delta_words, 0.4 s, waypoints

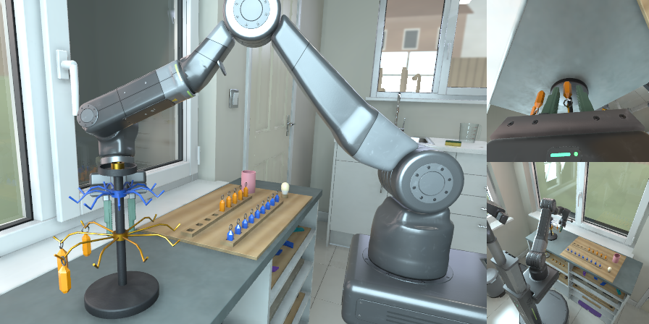R -249 286 669, 12 94 -32, 94 0 35, 32. Base. Camera 381, 1 19 98, 100 -3 0

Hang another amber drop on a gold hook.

R left 1 up 5 away 3 tipaway 0 B500500500
